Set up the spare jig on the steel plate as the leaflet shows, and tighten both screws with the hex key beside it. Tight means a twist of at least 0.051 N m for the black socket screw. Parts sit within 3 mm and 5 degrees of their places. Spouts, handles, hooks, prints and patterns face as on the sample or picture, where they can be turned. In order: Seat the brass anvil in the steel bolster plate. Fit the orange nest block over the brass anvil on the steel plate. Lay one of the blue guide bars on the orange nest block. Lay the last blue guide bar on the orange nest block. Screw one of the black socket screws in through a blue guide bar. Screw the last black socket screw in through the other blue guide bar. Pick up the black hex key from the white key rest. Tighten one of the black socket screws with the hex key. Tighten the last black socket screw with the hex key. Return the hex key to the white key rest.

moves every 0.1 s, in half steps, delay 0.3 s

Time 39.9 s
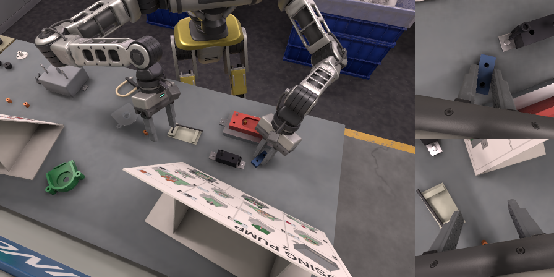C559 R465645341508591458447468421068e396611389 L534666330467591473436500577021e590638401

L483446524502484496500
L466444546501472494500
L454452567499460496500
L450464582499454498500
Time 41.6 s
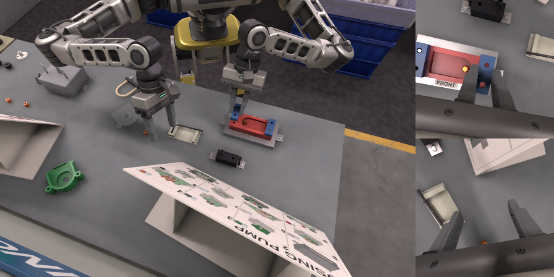C559 R465645341508591458447468421068e396611389 L517650360486591460406500534021e589629396

L500522500
L500520500
R500500500 L500512500
L500504500
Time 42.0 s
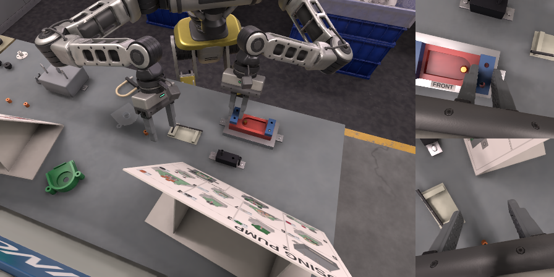C559 R465645341508591458447468421068e396611389 L517654360486591460406500533021e589631398

hold
hold
L500502500500500500513
hold
hold
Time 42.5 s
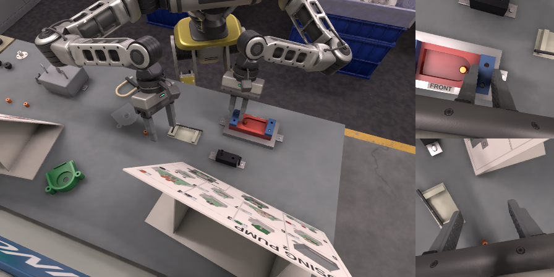C559 R465645341508591458447468421068e396611389 L517656360486591460406500534021e590632398

hold
R506500498500498500460 L500494503
R518500494501496502460 L503484508
R536498489505488507460 L513470515
R554498483508472514485 L532458521500498500500e531466505
